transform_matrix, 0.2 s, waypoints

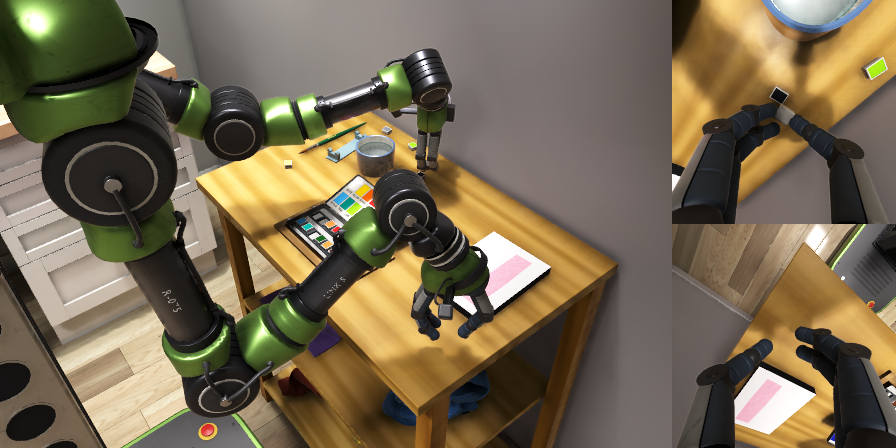R 424 -378 62, 0 0 -100, -65 76 0, 25, tips 0 -21 145, 12 21 147, -12 20 147. L 722 -34 44, 0 0 -100, 84 54 0, 11, tips 0 14 145, 12 -16 147, -12 -11 145. Base. Camera -32 -770 771, 43 63 -65, 79 -61 -6
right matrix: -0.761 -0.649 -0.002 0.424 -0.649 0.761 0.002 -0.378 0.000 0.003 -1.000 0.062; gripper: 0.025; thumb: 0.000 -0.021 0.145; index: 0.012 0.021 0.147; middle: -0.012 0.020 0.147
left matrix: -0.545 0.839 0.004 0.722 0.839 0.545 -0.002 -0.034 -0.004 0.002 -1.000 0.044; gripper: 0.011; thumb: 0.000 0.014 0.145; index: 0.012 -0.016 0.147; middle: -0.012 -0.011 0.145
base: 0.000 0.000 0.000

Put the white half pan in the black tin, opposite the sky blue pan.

right matrix: -0.750 -0.661 -0.001 0.424 -0.661 0.750 0.002 -0.378 0.000 0.002 -1.000 0.062; thumb: 0.000 -0.022 0.145; index: 0.012 0.020 0.147; middle: -0.012 0.021 0.147
left matrix: -0.552 0.834 0.000 0.635 0.834 0.552 -0.002 -0.017 -0.002 -0.001 -1.000 0.074; gripper: 0.000; thumb: 0.000 0.011 0.144; index: 0.012 -0.010 0.145
